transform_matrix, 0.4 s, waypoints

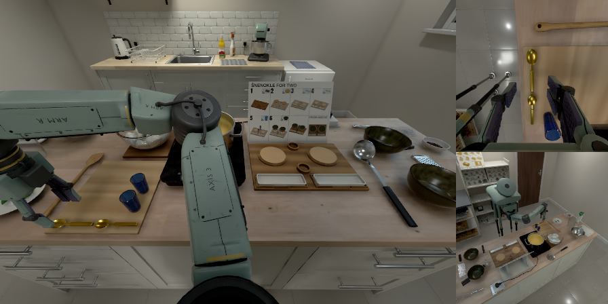R 462 413 92, 0 0 -100, 100 -2 0, 57. Base. Head 0 40. Camera 241 0 456, 76 0 -64, 0 -100 0
matrix: 0.017 1.000 -0.001 0.462 1.000 -0.017 -0.002 0.413 -0.002 -0.001 -1.000 0.092; gripper: 0.057
base: 0.000 0.000 0.000
head: -0.001 0.700

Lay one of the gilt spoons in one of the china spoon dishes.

matrix: -0.001 1.000 0.000 0.461 1.000 0.001 0.000 0.406 0.000 0.000 -1.000 0.031; gripper: 0.019
